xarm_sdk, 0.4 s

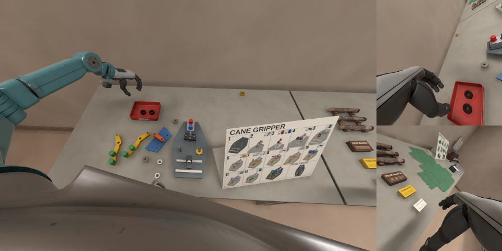R 365 -724 903, 1 0 -100, 34 -94 0, 96, tips 15 -12 123, 24 105 124, 6 106 125. L 538 415 942, 0 0 -100, -89 46 0, 40, tips 15 -20 124, 24 -74 125, 6 -74 125. Base. Head 15 57. Camera 111 18 1425, 52 14 -84, 26 -97 0
right.set_servo_cartesian([365.4, -724.3, 903.2, -179.9, -0.5, 20.1])
right.set_gripper_position(850)
right.move_thumb(15.1, -12.1, 123.1)
right.move_index(23.8, 105.4, 124.3)
right.move_middle(6.2, 106.3, 125.3)
left.set_servo_cartesian([537.5, 414.6, 941.8, 180.0, -0.1, -117.5])
left.set_gripper_position(350)
left.move_thumb(14.6, -19.7, 124.3)
left.move_index(23.9, -74.2, 125.0)
left.move_middle(6.5, -74.4, 125.2)
base.move(0.0, 0.0, 0.0)
head.move(15.1, 57.3)

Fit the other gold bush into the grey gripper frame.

right.set_servo_cartesian([365.6, -724.0, 903.3, -180.0, -0.5, 20.1])
right.move_thumb(15.0, -12.0, 123.1)
right.move_index(23.9, 105.4, 124.3)
right.move_middle(6.1, 106.3, 125.3)
left.set_servo_cartesian([537.4, 414.8, 941.7, 180.0, -0.1, -117.5])
left.set_gripper_position(348)
left.move_thumb(14.7, -18.9, 124.4)
left.move_index(23.8, -74.3, 125.0)
left.move_middle(6.4, -73.7, 125.1)
base.move(-1.2, -3.5, 0.9)
head.move(15.0, 57.3)
